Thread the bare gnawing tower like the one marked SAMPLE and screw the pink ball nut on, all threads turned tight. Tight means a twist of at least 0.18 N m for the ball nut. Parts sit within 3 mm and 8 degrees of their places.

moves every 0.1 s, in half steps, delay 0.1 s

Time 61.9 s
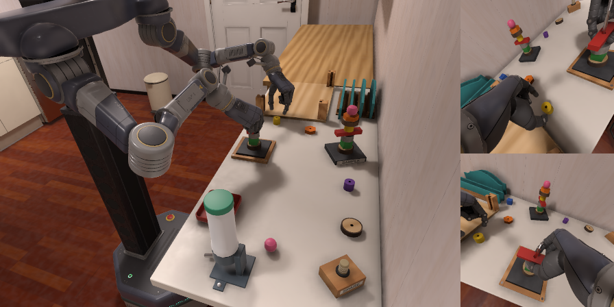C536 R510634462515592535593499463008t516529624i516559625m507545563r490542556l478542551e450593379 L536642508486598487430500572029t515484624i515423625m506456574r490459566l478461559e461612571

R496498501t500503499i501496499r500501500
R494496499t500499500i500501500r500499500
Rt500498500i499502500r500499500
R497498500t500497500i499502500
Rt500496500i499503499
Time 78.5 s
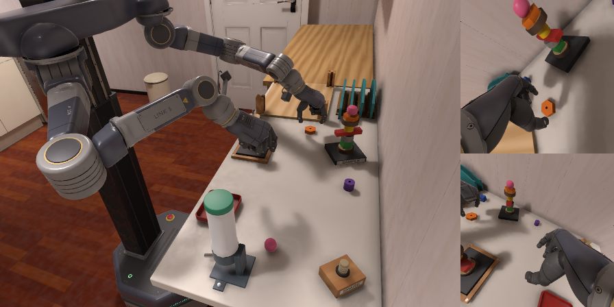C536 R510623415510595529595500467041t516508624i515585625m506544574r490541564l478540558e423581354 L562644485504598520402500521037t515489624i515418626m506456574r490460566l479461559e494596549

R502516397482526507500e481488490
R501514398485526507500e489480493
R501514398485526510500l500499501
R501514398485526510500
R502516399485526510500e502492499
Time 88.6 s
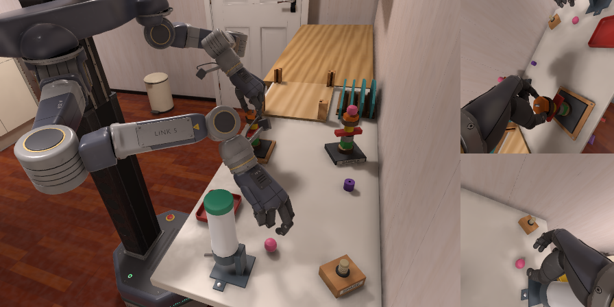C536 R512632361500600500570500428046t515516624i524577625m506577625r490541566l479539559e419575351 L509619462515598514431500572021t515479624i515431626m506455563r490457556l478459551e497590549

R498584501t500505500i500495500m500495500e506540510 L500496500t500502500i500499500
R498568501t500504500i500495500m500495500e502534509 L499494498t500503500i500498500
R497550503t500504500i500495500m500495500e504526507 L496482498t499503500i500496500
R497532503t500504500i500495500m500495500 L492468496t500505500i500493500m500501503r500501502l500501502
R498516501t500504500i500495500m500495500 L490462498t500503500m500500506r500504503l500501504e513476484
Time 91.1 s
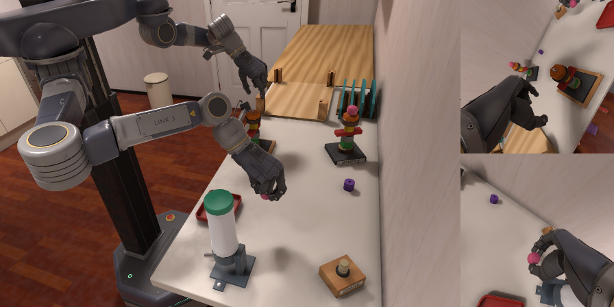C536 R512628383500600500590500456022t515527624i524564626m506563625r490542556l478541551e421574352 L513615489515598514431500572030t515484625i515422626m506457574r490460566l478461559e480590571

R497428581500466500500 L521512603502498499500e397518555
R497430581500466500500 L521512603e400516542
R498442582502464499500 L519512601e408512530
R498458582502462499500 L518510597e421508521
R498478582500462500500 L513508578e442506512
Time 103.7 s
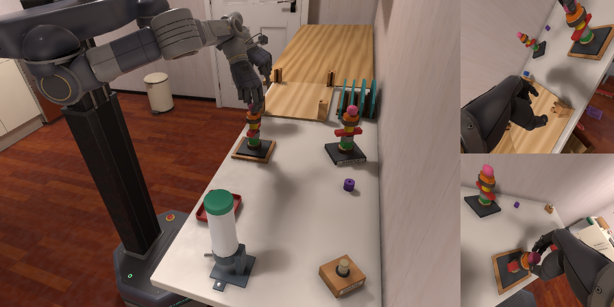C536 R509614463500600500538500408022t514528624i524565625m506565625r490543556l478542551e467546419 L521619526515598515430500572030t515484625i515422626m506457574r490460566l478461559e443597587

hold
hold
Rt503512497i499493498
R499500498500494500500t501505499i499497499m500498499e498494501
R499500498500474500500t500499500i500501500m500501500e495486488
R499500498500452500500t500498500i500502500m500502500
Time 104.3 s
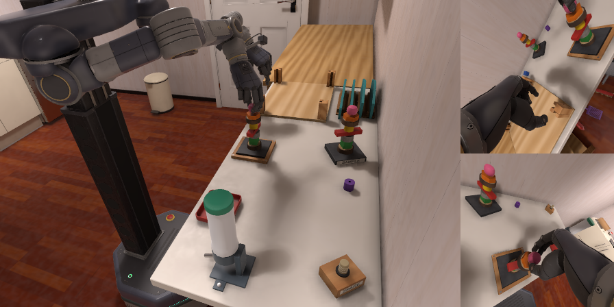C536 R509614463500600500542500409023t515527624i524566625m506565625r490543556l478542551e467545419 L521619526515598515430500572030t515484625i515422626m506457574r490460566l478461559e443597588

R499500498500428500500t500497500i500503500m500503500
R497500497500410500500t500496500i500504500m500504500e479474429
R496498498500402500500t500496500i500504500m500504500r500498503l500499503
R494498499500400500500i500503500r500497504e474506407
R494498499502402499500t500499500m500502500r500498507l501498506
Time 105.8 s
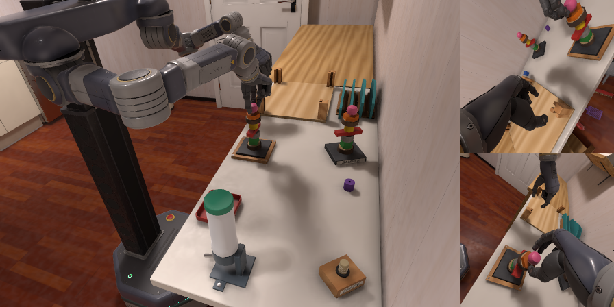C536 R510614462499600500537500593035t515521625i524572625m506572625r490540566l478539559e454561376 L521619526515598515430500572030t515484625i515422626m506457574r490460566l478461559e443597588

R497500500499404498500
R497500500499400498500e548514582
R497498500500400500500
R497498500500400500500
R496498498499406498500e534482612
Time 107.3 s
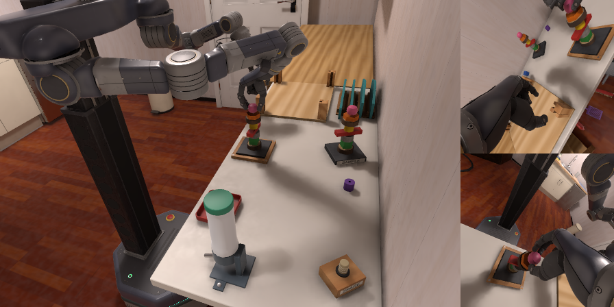C536 R510614463500600500414500551027t515526625i524568625m506568625r490540566l478539559e470566414 L521619526515598515430500572030t515484625i515422626m506457574r490460566l478461559e443597588

R497500497500506500500t500500499i500495500
R496500498500508500500t500501500i500499500m500500501
R496500498500516500500t501508498i499496499m500498499r500500499
R497500497500534500500t502518495i499493497m500494497r500500497l501500498
R497500497500558500500t503521494i498491497m499492496e484508428
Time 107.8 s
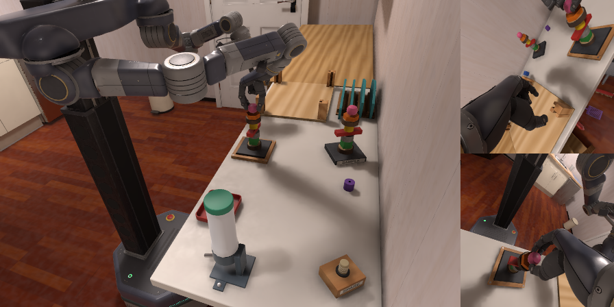C536 R510614463500600500421500561024t514527624i524565626m506566625r490540566l478539559e469567411 L521619527515598515430500572030t515484625i515422626m506457574r490460566l478461559e443597588

R497498497500584497500t503518495r500500497l501500497
R496498498500602497500t503519495i498490498m500492497r500500497e458510387
R497498500502610499500t503520494i498488497m500491497l500500498e453500396
R497498500503608500500r500500497l500500498e454480413
R497498500502598499500l500500498e459454435
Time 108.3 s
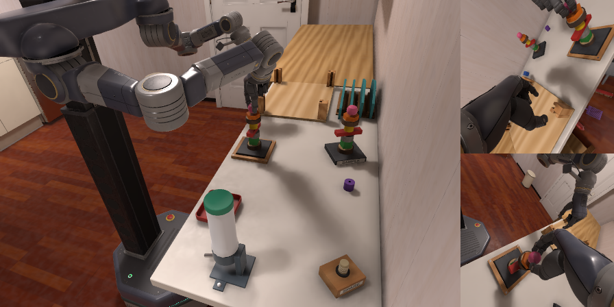C536 R510614462500600499495501600022t514529624i524565626m506565625r490540561l479540555e461569386 L521619526515598515430500572030t515484625i515422626m506457574r490460566l478461559e443596587

R497498500500590500500r500501497l500501498
R498498501502582499500e477422482
R499498498502574499500m500491496r500501498l500501498
R499498498503570500500
R497498500501570502500r499501498l500501498e501440526
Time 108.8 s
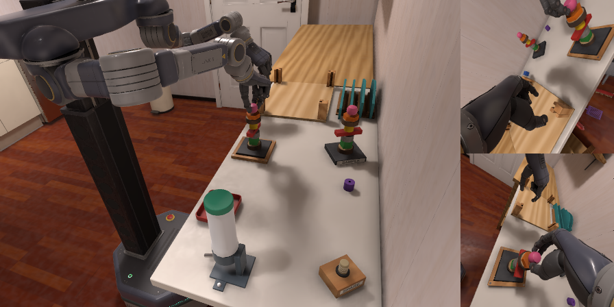C536 R509614462500600499566500575021t514529624i524565626m506565625r490541558l479541552e453551376 L521619526515598515430500572030t515484625i515422626m506457574r490460566l478461559e443597588

R497498500500572500500e512476527
R499498498500574500500e521498532
R499498498500580500500
R499498498500592500500
R500498500500604500500e539484587
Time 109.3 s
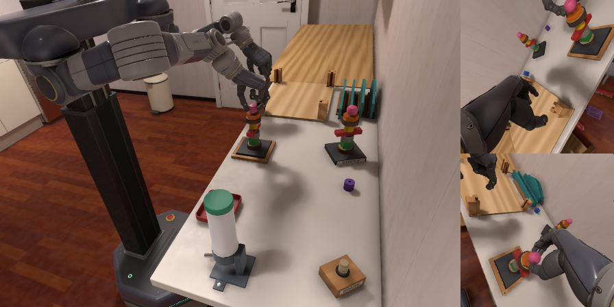C536 R509614462499600500599501514022t514529624i524565626m506565625r490542556l478542551e456543384 L521619526515598515430500572030t515484625i515422626m506457574r490460566l478461559e443597588

R500498500500610500500
R499498498499612498500e536506603
R499498498500610500500
R499498498500600500500e522524586
R496498498500580500500
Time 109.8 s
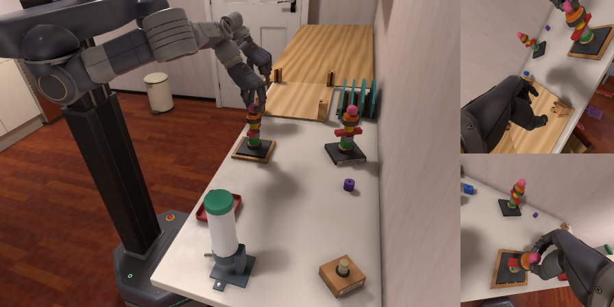C536 R510614463500600500558500418022t514529624i524565626m506565625r490542556l478542551e467545413 L521619526515598515430500572030t515484625i515422626m506457574r490460566l478461559e443597587

R496498498498552501500
R496498498498524501500
hold
hold
R497498497502498499500t503517495i499491497m500493497r500501500
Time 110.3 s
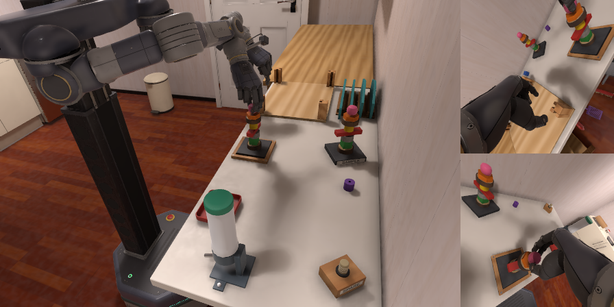C536 R509614463500600499537500407022t514529624i524565626m506565625r490542556l478542551e468547419 L521619526515598515430500572030t515484625i515422626m506457574r490460566l478461559e443597588

R497498497502492499500t501506498i500497499m500497499
R497498497500474500500t500499500i500501500m500501500r500499500
R499498498500452500500t499498500i500502500m500502500r500499500e493482470
R499498498500428500500t499498500i500504500m500504500
R496500498500410500500t499497500i500505500m500504500e479474429
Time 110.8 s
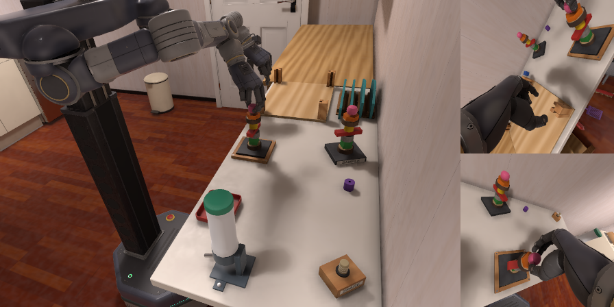C536 R510614463500600500560500420026t514525625i524566626m506567625r490541556l478542551e467545415 L521619526515598515430500572030t515484625i515422626m506457574r490460566l478461559e443597587

R496500498501402502500t500496500i500505500m500505500r500499502l500499501
R496500498501400502500r500499506l501498505e470490411
R497500500500400500500t501498500r500499505l500499504
R496498501502402499500t501500500l500499503e463510411
R496498501503408500500r500500502l500500502
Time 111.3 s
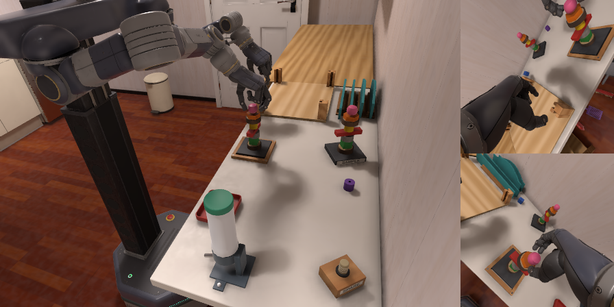C536 R509614462500600499600500508036t515521625i524572626m506572625r490540561l478540555e458542388 L521619526515598515430500572030t515484625i515422626m506457574r490460566l478461559e443597587

R497498500503416500500r500500502e472528438
R499498498502422499500r500500502l501500502
R499500498502424499500r500500502
R499500498502426499500r500500502l500500502
R499498498500424500500r500500502l500500502
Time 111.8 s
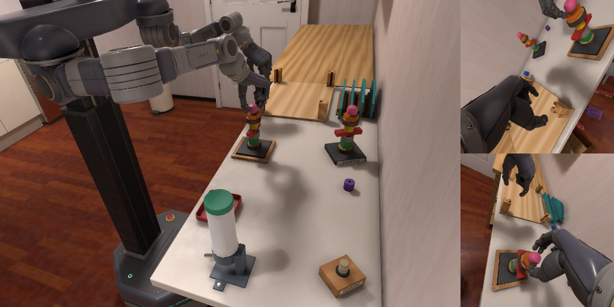C536 R509614462500600500573500569036t515522625i524572626m506572625r490540564l479540558e453550377 L521619526515598515430500572030t515484625i515422626m506457574r490460566l478461559e443597587

R499498498500422500500
R497500500500416500500r500500501
R497500500500408500500
R497500500499402498500e540530563
R497500500500400497500
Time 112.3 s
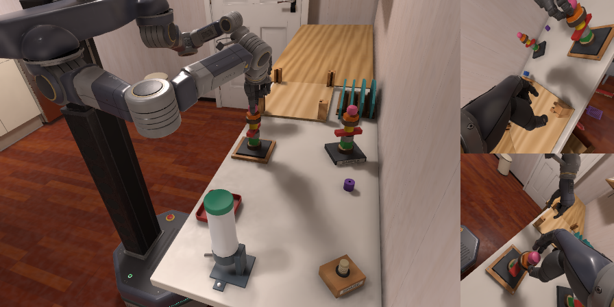C536 R510614462499600500503500600036t515522625i524572626m506572625r490540566l478540559e458569380 L521619526515598515430500572030t515484625i515422626m506457574r490460566l478461559e443597587

R497498500502400499500
R496500498500400500500e544484609
R496498498499406498500
R497496497499424498500
R497498497499448498500
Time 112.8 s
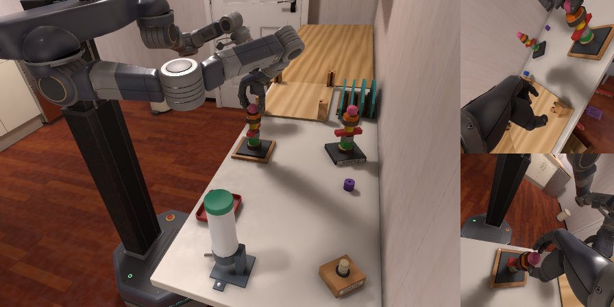C536 R509614463500600501424499564036t515522625i524572626m506572625r490540566l478540559e468568405 L521619526515598515430500572030t515484625i515422626m506457574r490460566l478461559e443597588

R497500497499474498500
hold
hold
hold
R496498498499502498500t500506500i500494500m500496501
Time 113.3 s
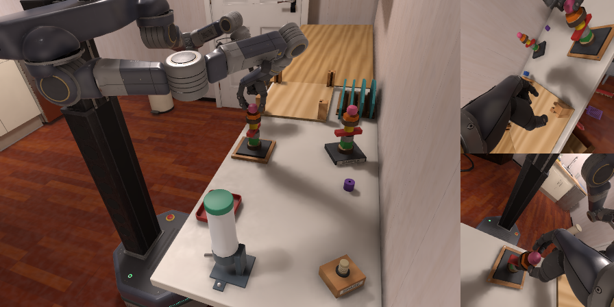C536 R510614462500600501414499550036t515522625i524572626m506572625r490540566l478540559e470567414 L521619526515598515430500572030t515484625i515422626m506457574r490460566l478461559e443597588

R496498498499504498500
R497498497500504500500i500494500m500496500
R497498497500506500500t500505500i500494500m500494500
R496500498500508500500t500500499i499499500
R496500498500512500500m500498500
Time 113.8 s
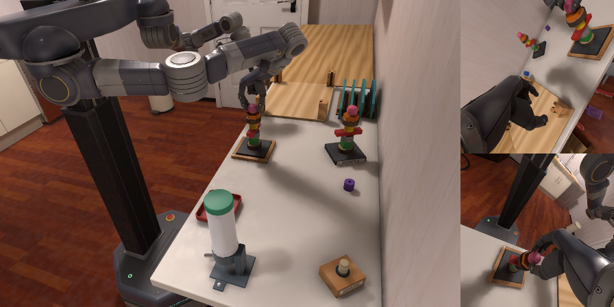C536 R510614462500600500416500555024t515527625i524566626m506566626r490540566l478540559e470567412 L521619526515598515430500572030t515484625i515422626m506457574r490460566l478461559e443597588

R497500500500528500500t501509498i499494498m500497498r500500499
R499500498500550500500t502516496i499491497m500495497r500500497l501500497e487508441
R497498497500576500500t502517496m500494497
R497498497500598500500i498491498r500500497e463510390
R496498498502610499500t502517495i498490497m500493497r500500497l501500498
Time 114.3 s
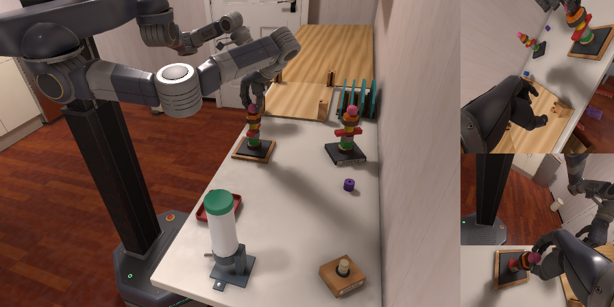C536 R510614462500600499449500586022t514528624i524565625m506566625r490540563l479540557e467569400 L521619526515598515430500572030t515484625i515422626m506457574r490460566l478461559e443596587

R497498500502610499500t503519494i498488497m500491497l501500498
R497498500502602499500t503521493i498487496r500500497l500500498e457468427
R497498500502594499500l500500498e464438447
R497498500502586499500r500501497l500500498
R499498498502578499500l500501498e485422494
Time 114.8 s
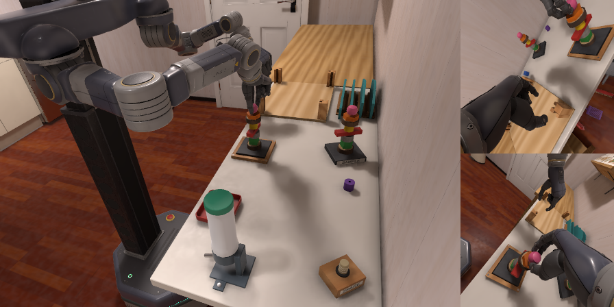C536 R509614462500600500541500591022t514529624i524565626m506566625r490540559l479540554e455563377 L521619526515598515430500572030t515484625i515422626m506457574r490460566l478461559e443596587

R499498498500572500500
R499498498500572500500m499491496r500501498l500501499e501436523
R499498498501574502500e510464528
R499498498501576502500
R499498498500582500500r499501499l500501499
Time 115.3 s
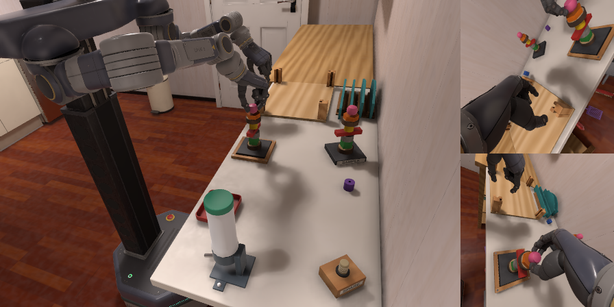C536 R509614462499600500589501545021t514529624i524565625m506565625r490541557l478541552e454546379 L521619527515598515430500572030t515484625i515422626m506457574r490460566l478461559e443597587

R499498498499594498500e533474571
R500498500499604498500
R499498498500608500500e540498597
R499498498502610499500e535506601
R499498498500612500500
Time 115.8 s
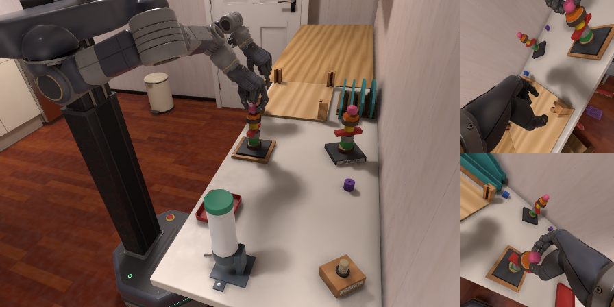C536 R509614462500600500590500456021t514529624i524565625m506565625r490542556l478542551e462542399 L521619526515598515430500572030t515484625i515422626m506457574r490460566l478461559e443597587

R497498497500604500500e523524587
R496498498498582501500
R496498498498554501500t504519494i498489497m500492497r500501500
R496498498500526500500t503515496i499491498m500495498
hold
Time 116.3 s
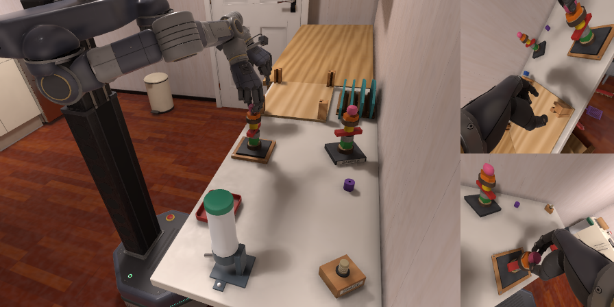C536 R510614463500600500536500407022t514528624i524565626m506565625r490543556l478542551e468547419 L521619526515598515430500572030t515484625i515422626m506457574r490460566l478461559e443597587

hold
R497498497
Rt502509498i499495499m500497499
R497498497500498500500t500502500i500499500m500499500
R497500497500488500500t500499500i500501500m500501500
R499500498500468500500t500498500i500503500m500503500e495488478
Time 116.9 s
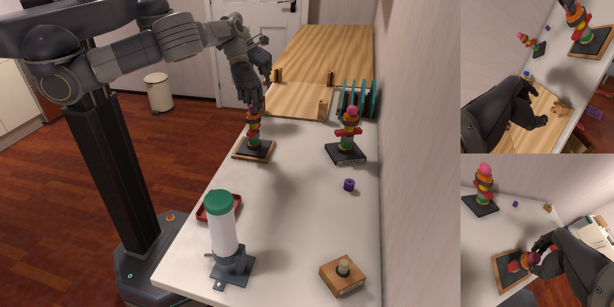C536 R509614462500600500537500407024t514527625i525565626m506565625r490543556l478542551e468547419 L521619526515598515430500572030t515484625i515422626m506457574r490460566l478461559e443597587

R499500498500444500500t500497500i500504500m500504500
R496500498500420500500t500496500i500507500m500506500r500499501l500499501e484472440
R496498498501406502500t500496499m500503500r500499502l500500503
R496498498501402502500i499503499m501502500r500498506l500499504e472482414
R497498500502400499500t501500500r500499504l501497504
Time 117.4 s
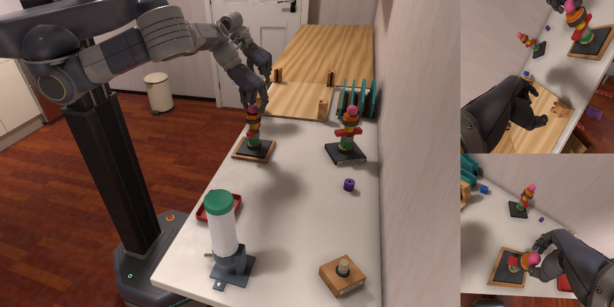C536 R510614462499600500587501450035t514521624i525572626m506571625r490542558l478541553e464542406 L521619526515598515430500572030t515484625i515422626m506457574r490460566l478461559e443597587

R497500500502400499500r500497504l501498505e464502410
R497500500502404499500r500498503
R497498500502412499500r500499503
R497498500501418502500i500499500l501500502e474532441
R499498498501422502500
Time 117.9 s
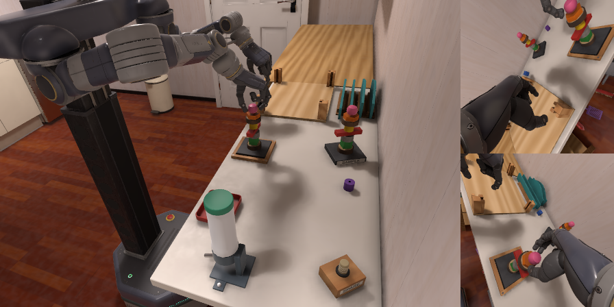C536 R509614462500600499590501543035t515522624i524572625m506572625r490539564l479539559e454545380 L521619526515598515430500572030t515484625i515422626m506457574r490460566l478461559e443597587

R499498498502426499500r500501501
R499498498502428499500r500501501
R499500498500424500500r500501501
R497500497500420500500
R497500500500414500500
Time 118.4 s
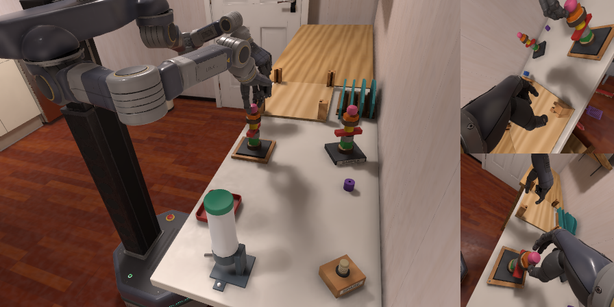C536 R510614462499600500548500588035t515522624i524571625m507572625r490540566l479539560e454559375 L521619526515598515430500572030t515484625i515422626m506457574r490460566l478461559e443597587

R497500500499406498500
R497500500500402497500e542524566
R497500500502400499500
R497498500500398500500e547494604
R496498498499398498500
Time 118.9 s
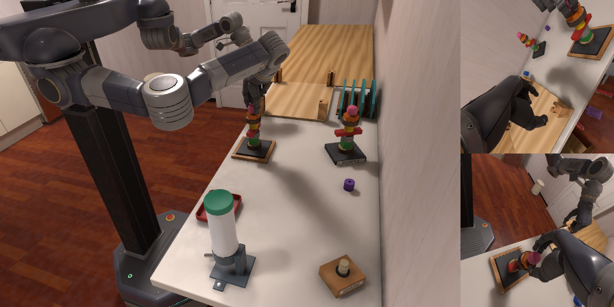C536 R510614462500600501462499592035t515522624i524571625m507572625r490540566l479539560e463571389 L521619526515598515430500572030t515484625i515422626m506457574r490460566l478461559e444597588

R496500498499410498500
R496500498499428498500
R497498497499452498500
R497498497497478500500
hold
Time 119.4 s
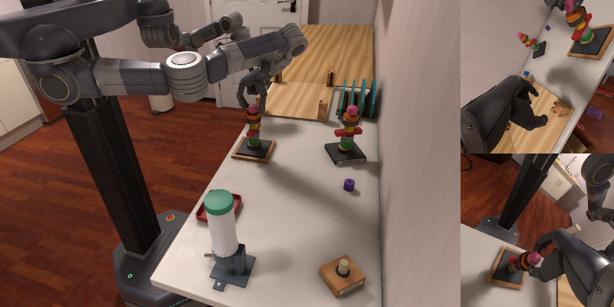C536 R510614463500600501413499550035t515522624i524571625m507572625r490540566l479539560e470567414 L521619527515598515430500572030t515484625i515422626m506457574r490460566l478461559e443597587

hold
hold
R497500500500502497500t500505500i500496500m500496500
R497500500502504499500
R496498498500506500500t500505500i500496500m500495500
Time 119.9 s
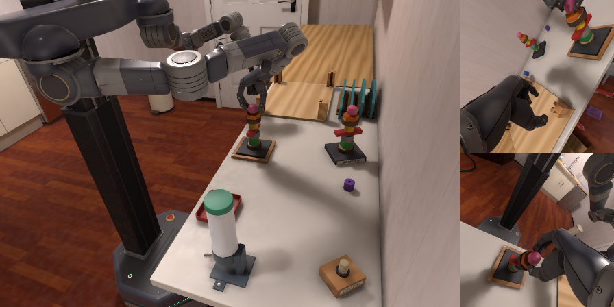C536 R510614463500600500413500550028t515525624i524569625m506569625r490540566l479539560e470567414 L521619526515598515430500572030t515484625i515422626m506457574r490460566l478461559e443597587

R496498498500506500500t500504500i500496500m500495500
R496498498500506500500t499500500i500496500
R496498498500512500500t500499500i500499500m499500500e501494489
R497500497500528500500t501509498i499498500m500497499l500500499
R497500497500548500500t502518495i499495498m500494497r500500497l500500497
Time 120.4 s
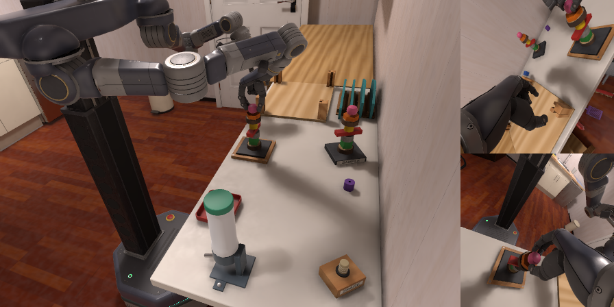C536 R510614463500600500421500561025t515526625i524566625m506566625r490540566l479539560e469567410 L521619527515598515430500572030t515484625i515422626m506457574r490460566l478461559e443597587

R497500497500572500500t502520495i499492498m500492497
R496498498502590499500t503519494i499492497m499491496r500500497l501500497e468512396
R496498498502598499500t503520493i498491497m499490496r500500497l501501497
R497498500500600500500
R497498500500598500500t503519494r500500497l500500498e457482424
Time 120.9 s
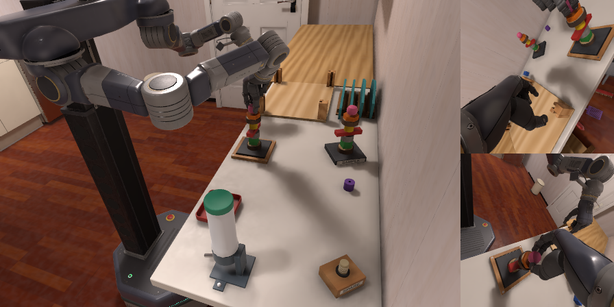C536 R510615462500600499480500598021t515529624i524566625m506565625r490540561l479540555e463570389 L521619526515598515430500572030t515484625i515422626m506457574r490460566l478461559e443597588

R497498500502596499500r500501497l500500498 Le502498499
R497496500502590499500
R498498501502582499500i499490498r500501498l500501498e480426483
R498498501502576499500
R498498501501574502500
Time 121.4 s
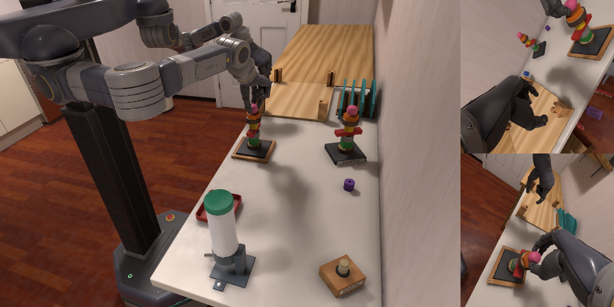C536 R509615462500600499559500581021t516529624i524566625m505565625r490541558l479540552e454557375 L521619526515598515430500572030t515484625i515422626m506457574r490460566l478461559e443597587

R498498501501572502500t501520494m500491497r499501499l500501499e505448525
R498498501500576500500e518496524
R497498500500584500500e530524532
R499498498500592500500t503520494i498491497r500501499
R500498500500596500500e540490576
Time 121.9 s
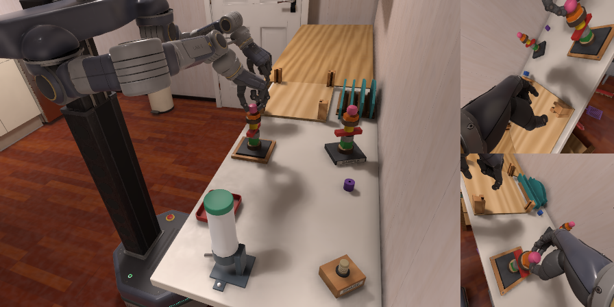C536 R509615462499600500599501512021t514529624i524565625m506565625r490542556l478542551e458549385 L521619526515598515430500572030t515484625i515422626m506457574r490460566l478461559e443597587

R500498500500600500500
R499498498500600500500e537500594
R499498498498600501500e530494598
R499498498498600501500
R497498500500592500500e520516583
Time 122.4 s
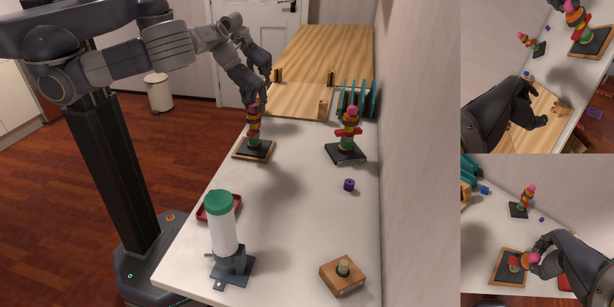C536 R510614462500600500570500428022t514528624i524565625m506565625r490542556l478542551e467548409 L521619526515598515430500572030t515484625i515422626m506457574r490460566l478461559e443597587

R494500499498576501500e510504568
R495500497498552501500e503492550
R496498498500524500500
hold
R497498497
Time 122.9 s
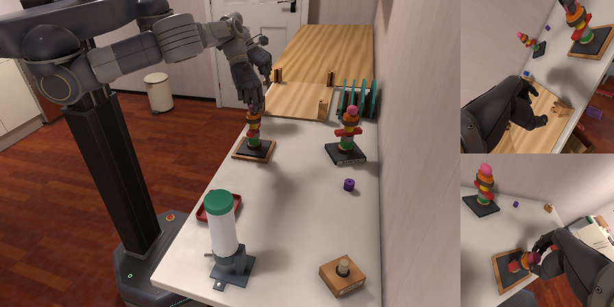C536 R509614463501600500537500407022t514528624i524565625m506565625r490542556l478542551e468548419 L521619527515598515430500572030t515484625i515422626m506457574r490460566l478461559e443597587

hold
Rt502512497i499495499m500495498
R497498497500498500500t500501500i500499500m500499500
R497500497500486500500t500499500i500501500m500501500
R499500498500466500500t500498500i500503500m500503500
R499500498500442500500t500498500i500504500m500504500
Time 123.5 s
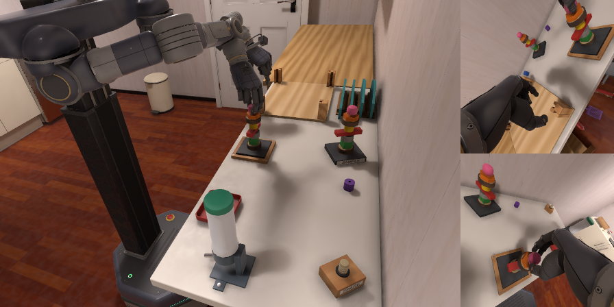C536 R509615462500600500544500410025t514526625i524566625m505565625r490542556l478542551e468547416 L521619527515598515430500572030t515484625i515422626m506457574r490460566l478461559e443597587

R497498497500420500500t500496500i500505500m500506500r500499502l500499501e484476438
R496498498500406500500t500496499r500499504
R494498499500400500500m501503500l501498505e471482412
R494500499501400502500t500499500r500499506l501499504
R497500500501400502500r500499505e464504410
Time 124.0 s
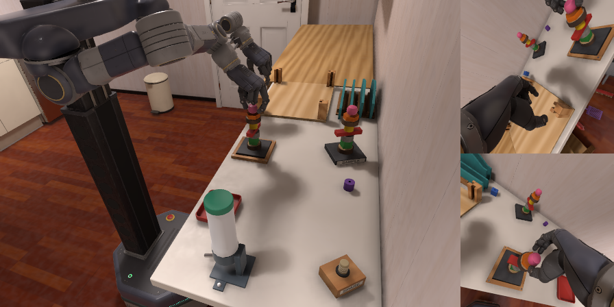C536 R510615462500600500592500461035t515521624i524571625m506572625r490541559l478540553e463543400 L521619526515598515430500572030t515484625i515422626m506457574r490460566l478461559e443597587

R497498500502404499500r500499505l500500502
R497498500502412499500t500501500r500500502e465512433
R497498500503418500500r500500502l500500502e472514451
R500498500503422500500
R499498498502426499500l500500502
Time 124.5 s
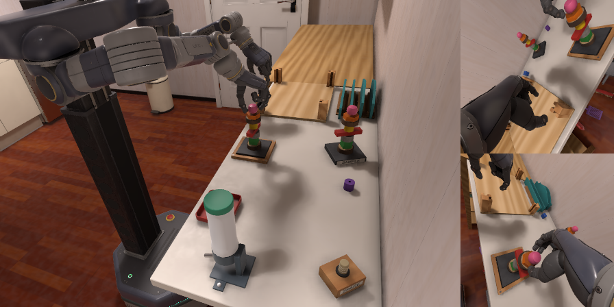C536 R509614462500600500586500551035t515521624i524571625m506572625r490540566l478540558e453547378 L521619526515598515430500572030t515484625i515422626m506457574r490460566l478461559e443597587

R497500497500428500500e499558480
R499500498500426500500
R497498500500426500500e514562507
R497498500500420500500 Le502498499
R497498500500410500500
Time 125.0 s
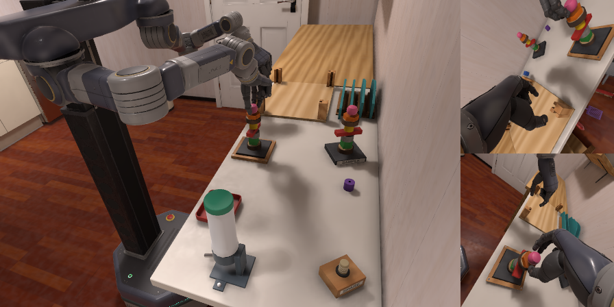C536 R510615462499600500541500591035t515522624i524571625m506572625r490540566l478540559e454561376 L521619526515598515430500572030t515484625i515422626m506457574r490460566l478461559e444597588

R497500500502402499500
R496502498502398499500
R497500500499398498500e548496601
R497500500499398498500
R497496500499408498500
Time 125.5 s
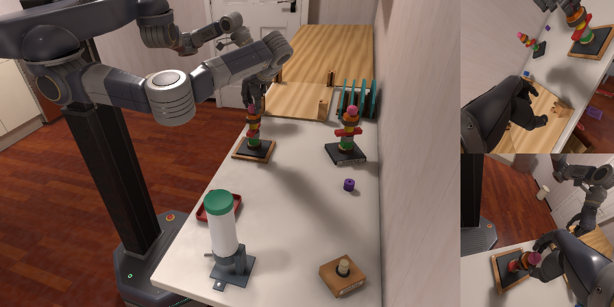C536 R509615462499600500454499589035t515522624i524571625m506572625r490540566l478540559e465569394 L521619526515598515430500572030t515484625i515422626m506457574r490460566l478461559e443597588

R496496498499426498500
R496498495499450498500
R497498497499476498500
R497498497
hold
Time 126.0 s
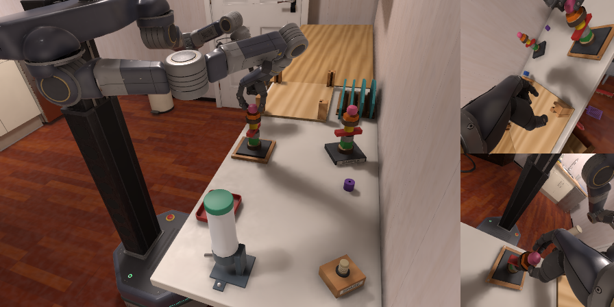C536 R509614463499600501413499548035t515522624i524571625m506572625r490540566l478540559e470567415 L521619526515598515430500572030t515484625i515422626m506457574r490460566l478461559e444597588

hold
R497500500499502498500t500505500i500496500m500495500
R497500500499504498500e501494502
R496498498500504500500t500505500i500496500m500495500e500492500
R496498498500504500500t500504500i500496500m500495500
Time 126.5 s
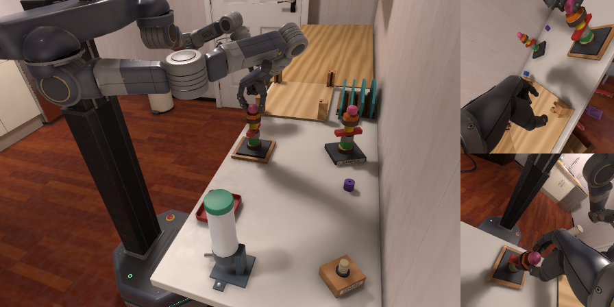C536 R510615463500600500413500549029t515525624i524568625m506568625r490540566l478540559e470566415 L521619526515598515430500572030t515484625i515422626m506457574r490460566l478461559e443597588

R496498498500508500500t500499500i500496500m500495500
R497498500500512500500i500495500m499500500
R497500497500528500500t501508498i499498499m500497498r500500499l501500500
R497500497502548499500t502517496i499494498m500493497r500500497l501500498
R497500497502572499500t502520494i498492497m500491496e481512412
